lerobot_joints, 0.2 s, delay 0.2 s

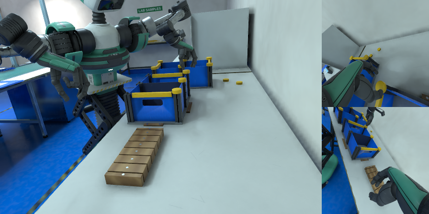R joints 109 87 -89 96 123 -81 -57, 446 -387 1008, -1 -1 -100, 38 92 -1, 21, tips 15 28 125, 24 64 126, 7 65 125, -10 40 66, -21 39 60. L joints 133 52 -120 131 83 -109 146, 396 247 964, 0 4 -100, -25 -97 -4, 45, tips 15 -16 124, 24 -77 125, 6 -77 126, -10 -39 64, -21 -39 58. Torso joints 216. Base. Camera 1079 -660 1184, -66 66 -35, 73 68 -10
{"right_j1.pos": 108.9, "right_j2.pos": 87.1, "right_j3.pos": -88.8, "right_j4.pos": 96.4, "right_j5.pos": 122.6, "right_j6.pos": -81.1, "right_j7.pos": -57.2, "right_grip.pos": 22, "right_thumb_x.pos": 15.4, "right_thumb_y.pos": 28.3, "right_thumb_z.pos": 124.6, "right_index_x.pos": 24.1, "right_index_y.pos": 64.4, "right_index_z.pos": 125.8, "right_middle_x.pos": 6.6, "right_middle_y.pos": 65.0, "right_middle_z.pos": 125.1, "right_ring_x.pos": -9.9, "right_ring_y.pos": 39.9, "right_ring_z.pos": 65.7, "right_little_x.pos": -21.1, "right_little_y.pos": 38.8, "right_little_z.pos": 59.9, "left_j1.pos": 132.7, "left_j2.pos": 52.4, "left_j3.pos": -119.9, "left_j4.pos": 131.2, "left_j5.pos": 83.3, "left_j6.pos": -109.0, "left_j7.pos": 146.2, "left_grip.pos": 47, "left_thumb_x.pos": 14.6, "left_thumb_y.pos": -16.4, "left_thumb_z.pos": 124.4, "left_index_x.pos": 24.0, "left_index_y.pos": -76.7, "left_index_z.pos": 125.1, "left_middle_x.pos": 5.9, "left_middle_y.pos": -76.9, "left_middle_z.pos": 125.5, "left_ring_x.pos": -9.9, "left_ring_y.pos": -39.3, "left_ring_z.pos": 63.5, "left_little_x.pos": -21.4, "left_little_y.pos": -38.9, "left_little_z.pos": 57.9, "t1.pos": 216.3, "forward.pos": 0.0, "left.pos": 0.0, "turn_left.pos": 0.0}

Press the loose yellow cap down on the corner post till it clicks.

{"right_j1.pos": 108.9, "right_j2.pos": 87.1, "right_j3.pos": -88.8, "right_j4.pos": 96.3, "right_j5.pos": 122.6, "right_j6.pos": -81.1, "right_j7.pos": -57.3, "right_grip.pos": 23, "right_thumb_x.pos": 15.5, "right_thumb_y.pos": 28.0, "right_thumb_z.pos": 124.7, "right_index_x.pos": 24.1, "right_index_y.pos": 64.3, "right_index_z.pos": 125.8, "right_middle_x.pos": 6.6, "right_middle_y.pos": 64.4, "right_middle_z.pos": 125.1, "right_ring_x.pos": -10.0, "right_ring_y.pos": 40.0, "right_ring_z.pos": 65.8, "right_little_x.pos": -20.9, "right_little_y.pos": 39.2, "right_little_z.pos": 59.6, "left_j1.pos": 132.4, "left_j2.pos": 54.5, "left_j3.pos": -122.7, "left_j4.pos": 132.8, "left_j5.pos": 77.4, "left_j6.pos": -110.4, "left_j7.pos": 145.7, "left_grip.pos": 48, "left_thumb_x.pos": 14.7, "left_thumb_y.pos": -16.1, "left_thumb_z.pos": 124.4, "left_index_x.pos": 24.0, "left_index_y.pos": -76.8, "left_index_z.pos": 125.1, "left_middle_x.pos": 5.8, "left_middle_y.pos": -77.0, "left_middle_z.pos": 125.5, "left_ring_x.pos": -9.9, "left_ring_y.pos": -40.3, "left_ring_z.pos": 65.5, "left_little_x.pos": -20.9, "left_little_y.pos": -39.5, "left_little_z.pos": 59.1, "t1.pos": 216.3, "forward.pos": 0.0, "left.pos": 0.1, "turn_left.pos": 0.0}
